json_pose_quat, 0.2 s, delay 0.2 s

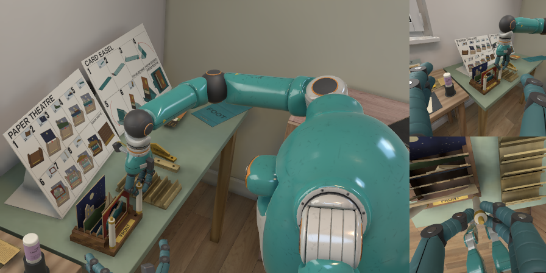R 488 -70 889, 3 -10 -99, -28 -96 9, 6, tips 0 -12 145, 12 11 147, -12 11 146. L 380 292 1051, 62 -78 -8, -78 -62 -4, 126, tips 0 75 145, 12 -74 147, -12 -74 147. Base. Camera 147 896 1790, 14 -81 -57, -97 -23 9
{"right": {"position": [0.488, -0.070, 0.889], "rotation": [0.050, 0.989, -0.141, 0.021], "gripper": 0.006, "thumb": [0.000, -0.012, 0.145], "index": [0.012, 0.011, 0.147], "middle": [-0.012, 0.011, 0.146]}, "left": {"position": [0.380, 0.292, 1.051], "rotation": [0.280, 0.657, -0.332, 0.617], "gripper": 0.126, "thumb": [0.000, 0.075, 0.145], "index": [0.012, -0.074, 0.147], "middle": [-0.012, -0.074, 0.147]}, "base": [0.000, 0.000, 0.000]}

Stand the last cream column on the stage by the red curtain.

{"right": {"position": [0.497, -0.072, 0.885], "rotation": [0.053, 0.989, -0.137, 0.024], "gripper": 0.000, "thumb": [0.000, -0.003, 0.141], "index": [0.012, 0.003, 0.144], "middle": [-0.012, 0.004, 0.143]}}
